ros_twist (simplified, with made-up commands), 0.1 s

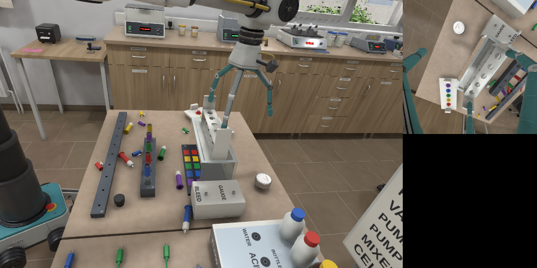R 607 -554 202, -3 1 -100, -89 46 3, 175, tips 0 -114 188, 88 50 193, -86 49 194. Base. Camera 151 -961 526, 54 63 -55, 80 -59 10

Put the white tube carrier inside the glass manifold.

twist: {linear: {x: 0.000, y: 0.000, z: 0.000}, angular: {x: 0.00, y: 0.00, z: 0.00}}
gripper: {position: 0.175}
thumb: {thumb_x: 0.000, thumb_y: 0.000, thumb_z: 0.000}
index: {index_x: -0.009, index_y: 0.012, index_z: 0.010}
middle: {middle_x: -0.001, middle_y: 0.004, middle_z: 0.009}
cmd_vel: {linear: {x: 0.000, y: 0.000}, angular: {z: 0.00}}
